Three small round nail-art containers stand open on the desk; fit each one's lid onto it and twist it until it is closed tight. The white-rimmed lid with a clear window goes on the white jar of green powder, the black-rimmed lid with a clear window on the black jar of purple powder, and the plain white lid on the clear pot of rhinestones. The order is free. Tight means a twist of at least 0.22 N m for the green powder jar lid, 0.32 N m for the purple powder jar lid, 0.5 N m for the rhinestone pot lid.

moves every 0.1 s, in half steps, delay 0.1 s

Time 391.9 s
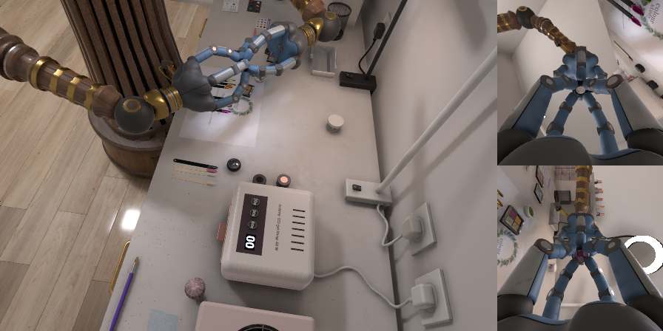C557 R499635403579500561543429444026t500476678i524496678m505522677r479504676e351610401 L505635408422500438499600502022t500521678i521501677m500480678r479500678e509618541

hold
Rt500528482i461504473m495462473r536496475 L476500491
R513496522t500529481i460504471m495460471r537496473
R515496523i459504471 L473500489
R515498523 L471500488
R518498525 L468500486
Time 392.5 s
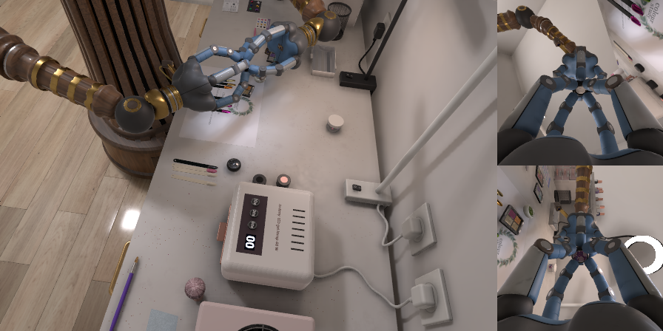C557 R499635403579500561543429444026t500476678i523496677m503522677r479503676e351610401 L505635408422501438499600502022t500521678i521500677m499480678r479501678e509618542

R520498526 L466500485
R520498528 L464500485
R521498530 L462500484
hold
R523498532
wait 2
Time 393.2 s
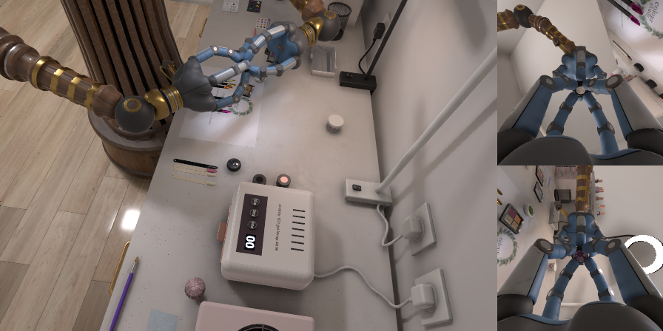C557 R500635403580500561543429444026t500476678i523496677m503522677r479503676e351610401 L505635407422501437499600502022t500521678i520500677m499480678r478501678e509618542

hold
L462498484493504495500
L462498484485504489500
L460500484481504488500e497502484
L462500484481504488500
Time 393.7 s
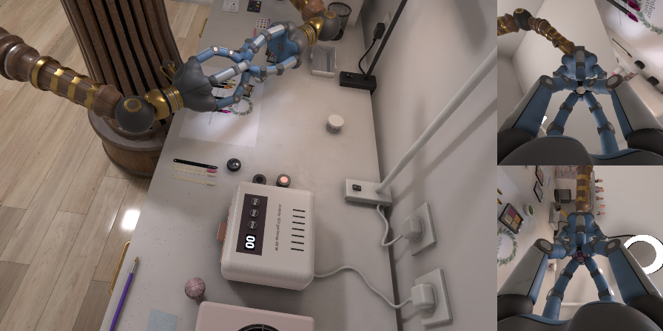C557 R500635403580500561542429444026t500476678i521496676m504522677r480503676e351610401 L505635407422501437504600497022t500521678i520500677m498480678r478502678e508618542

L462500484483504487500
L462500484483504487500
L462500484488504490500
hold
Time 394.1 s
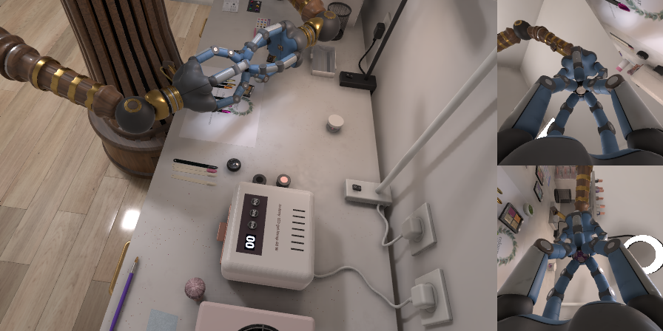C557 R500635403580500561542429444026t500476678i522495677m506522677r480505675e351610402 L505635407422500437513598485022t500521678i520499676m496480677r478503678e508619541

hold
L462500484495504497500
L462500484490504492500
L461500482488502490500
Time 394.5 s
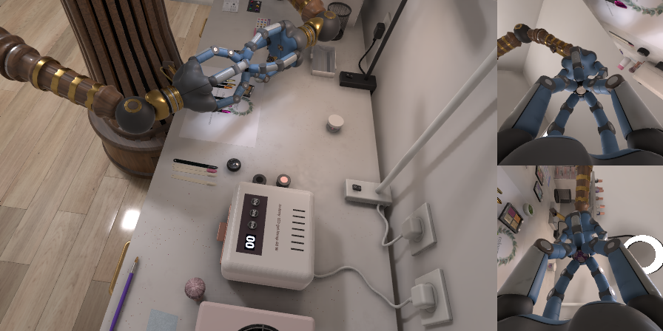C557 R500635403580500561542428444026t500476678i522495677m507522677r481505675e351610402 L505635408422500437515597482022t500521678i520498676m496480677r478503678e508619541

R519496533 L461500482488502490500
L464500483488504490500
L464502483488504490500
hold
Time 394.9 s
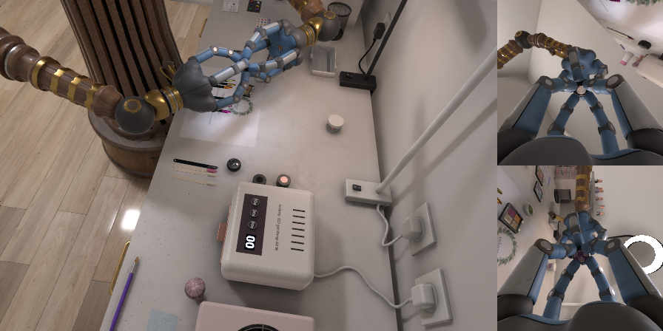C557 R500635403579499561542428444024t500477677i522495677m507521676r481505675e351610402 L505635407422500437521594474022t500521678i520498677m496480677r477504678e507619541

hold
hold
hold
hold
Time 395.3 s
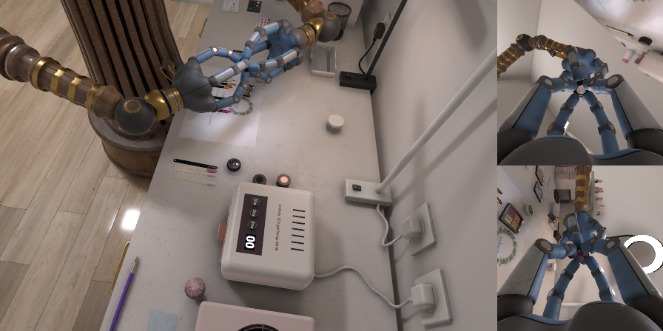C557 R500635402579499561542429444025t500477677i523492677m508521676r481505674e351610402 L505635408422500438523593470022t500521678i520498677m496480677r478504678e507619540

hold
hold
hold
R517496531t500528483i462509473m492462474r534495477 L466500485
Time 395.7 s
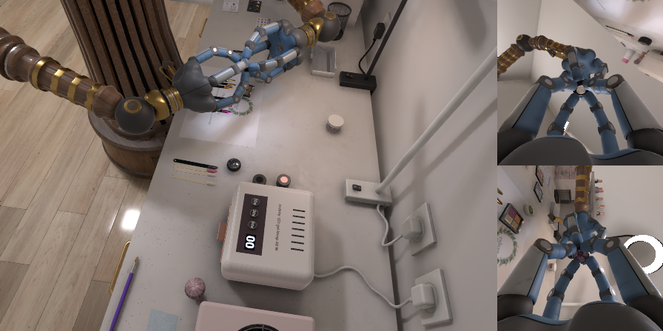C557 R500635402579500561542429444026t500476677i523491677m508522676r481505674e351610401 L505635408422500438523593470022t500521678i520499677m496480677r478504678e507619540

R514496528t500526484i464510476m491464476r531494479 L471500488
R512496526t500525485i466510478m491466478r530494481 L473502489
R511498522t500524486i468510479m491467479r529493481 L476502491
Rt500523487i469510481m491468480r528493482
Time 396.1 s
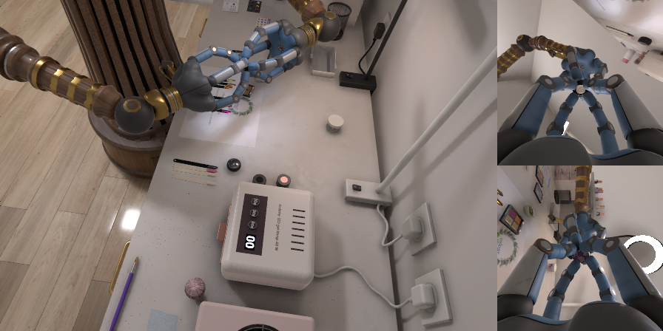C557 R499635403579500561543429444025t500477677i522490676m509522676r480507675e351610402 L505635408422500438524593470022t500521678i521500677m498480677r479502678e507619540

Rt500522487i470510481m491469481r528493483
Ri470510482r527493483
Ri471510482m491470481 L476500491
Rt500520489i473510484m491472483r525493485
R508496519t500518491i476510487m491475486r521493488 L480500494
R505496515t500516492i479510489m492478488r519493490 L483500496e505496497
R505496513t500515492i481510490m492480489r517493491 L487500497
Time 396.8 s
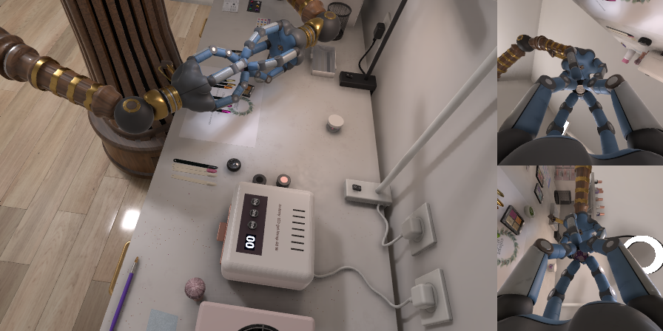C557 R499635403579500561543429444026t500476678i522490676m508521676r480507676e351610402 L505635408422500438523593470022t500521678i521500677m499480678r479502678e506619540

R503498512t500514493i482510491m492481491r516493492 L489498498
R502498510t500513493i483509492m493482491r515494492
Rt500511495i487509494m494485493r512494494
Rt500507497i492508497m495490496r507494497
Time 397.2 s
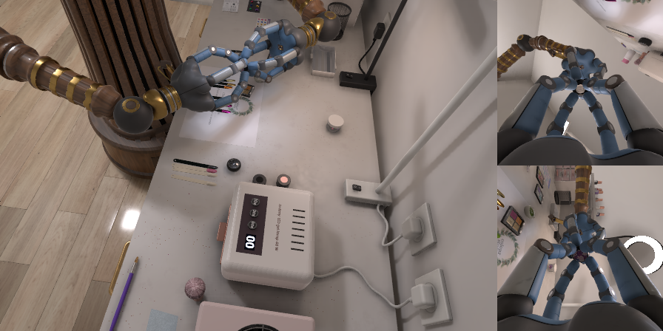C557 R499635403579499561543429444026t500476678i522491677m506522677r479506676e350611402 L505635408421500438523593471021t500521678i521499678m499480678r479503678e507619541

Rt500505498i495508498m495493497r505494498
Ri494507498r506495498 L489500498r506497497
R504498507m496491496r508496497e507494492
R501498506t500507497i492505497m497489496r509497496 L492498500m503507497r506496497
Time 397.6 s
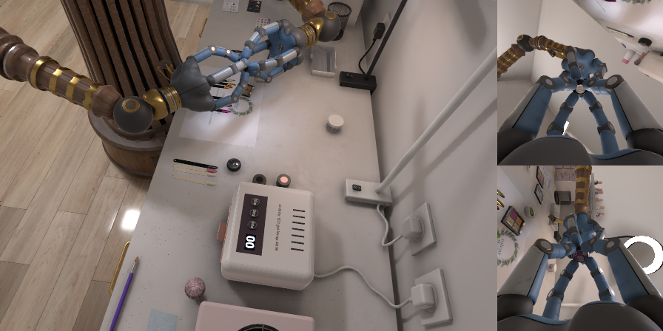C557 R498635403579499561543429444028t500475679i523492677m505523678r477505677e350611402 L505635408421500438523593471021t500520678i520499677m498480678r479503678e507619541

R499498504i491505496m497488495r511497495 L494498501t500498499
R499498504t500508496i490505495m498488494
R498498502r511498495 L497500503t500498499m501506498r506498498
R497498503t500506497i493504497m499491495r508499496 Lr506499498
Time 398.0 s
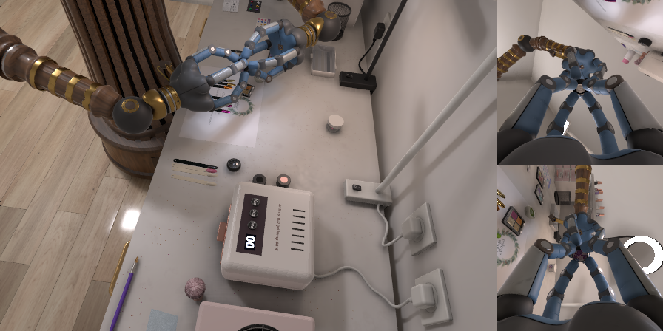C557 R498635403579499561543429444027t500475679i522492677m505522678r477505677e350610401 L505635408421500438523593471019t500520677i520500678m499481678r480501677e507619541

Rt500504498i496504498m499494497r505499497 L498498502
R498496502
Rt499505498i495501498m501496498r505500497 L496500501i499500500m500503498
Rt499505498m502495498r506500498
